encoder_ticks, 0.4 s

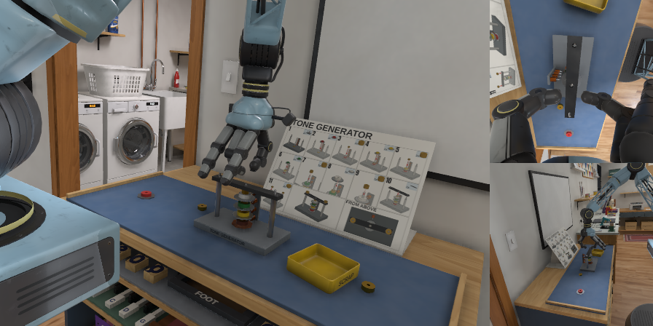R joints 48 34 57 117 -39 50 -146, 620 -32 169, 0 0 -100, -100 5 0, 32, tips 0 -29 158, 30 125 157, 0 27 160, -30 124 157. Torso joints 522. Camera -99 -438 411, 84 48 -26, 52 -85 9
2593,2438,2694,3381,1610,2613,388,32,0,-29,158,30,125,157,0,27,160,-30,124,157,522

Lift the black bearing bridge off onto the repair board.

2591,2440,2689,3384,1605,2607,392,32,0,-29,158,30,125,157,0,27,160,-30,125,157,522
